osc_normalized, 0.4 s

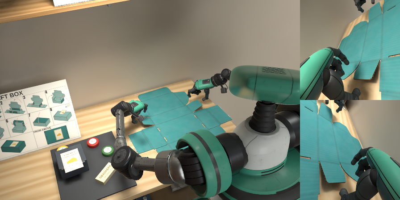R 652 -174 907, 22 17 -96, 47 84 26, 41, tips 15 8 117, 15 86 118, 6 44 75, -10 40 67, -21 39 60. L 648 163 906, 24 -17 -96, -49 83 -26, 41, tips 15 -9 117, 15 -86 119, 6 -44 74, -10 -40 66, -21 -39 59. Base. Camera -448 554 1912, 73 -30 -61, -41 -91 -4

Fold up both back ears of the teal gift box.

[-0.001, 0.110, -0.094, 0.003, 0.005, -0.014, 0.13, 0.000, 0.000, 0.000, 0.000, 0.000, 0.000, 0.000, 0.000, 0.000, 0.000, 0.000, 0.000, 0.000, 0.000, 0.000, 0.002, -0.106, -0.095, 0.000, 0.000, 0.000, 0.14, 0.000, 0.000, 0.000, 0.000, 0.000, 0.000, 0.000, 0.000, 0.000, 0.000, 0.000, 0.000, 0.000, 0.000, 0.000, 0.000, 0.000, 0.000]
